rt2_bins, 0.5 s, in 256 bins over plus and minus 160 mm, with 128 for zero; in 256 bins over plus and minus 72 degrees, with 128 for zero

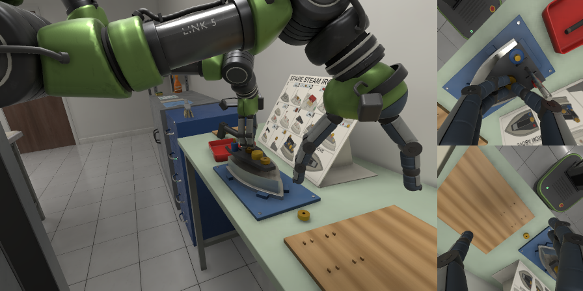R 507 -343 174, 0 0 -100, -76 65 0, 126, tips 0 -73 145, 12 71 147, -12 72 147. L 533 18 107, 0 0 -100, 70 71 0, 2, tips 0 10 145, 12 -9 146, -12 -9 146. Base. Camera 235 -558 344, 31 89 -35, 93 -35 -8

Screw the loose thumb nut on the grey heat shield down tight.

0 128 129 128 128 128 128 0 128 128 128 128 128 128 128 128 128 129 129 129 128 128 38 247 128 128 129 128 127 129 128 128 128 128 128 128
